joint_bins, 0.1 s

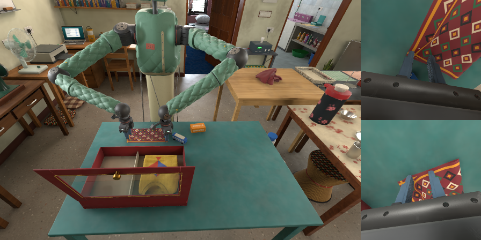R joints 65 47 -88 110 -112 80 -15, 676 -179 13, -1 1 -100, -98 18 1, 32. L joints 93 28 -124 104 84 -57 1, 704 68 13, 0 -1 -100, -97 -26 1, 29. Torso joints 726. Base. Camera 1502 96 813, -77 6 -63, 5 100 3

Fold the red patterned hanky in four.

128 128 128 127 128 129 128 84 128 128 128 128 128 128 127 67 128 128 128 128
